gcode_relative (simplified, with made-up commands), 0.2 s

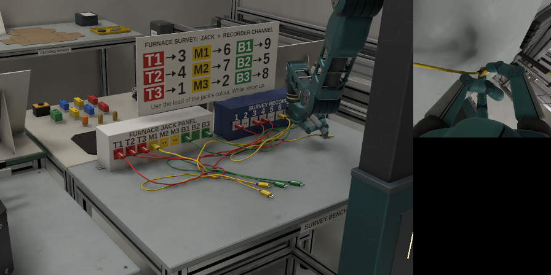R 372 -265 50, -50 -47 -72, -53 -49 69, 25, tips 0 29 107, 15 8 150, -14 8 150. Base. Camera -776 1017 730, 76 -53 -39, -56 -82 3

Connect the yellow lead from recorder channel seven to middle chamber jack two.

G91 G1 X0.1 Y0.1 Z8.4 A0.0 B0.0 C0.0 S10.3
